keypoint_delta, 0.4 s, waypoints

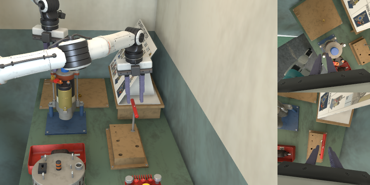R 29 668 1197, 8 100 1, 98 -8 16, 39. L -312 599 1298, 0 100 0, 98 0 -21, 19. Base. Camera 846, 3 47 88, 100 -7 0

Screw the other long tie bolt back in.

R500500500 L500499500482500507518500492 B500500500
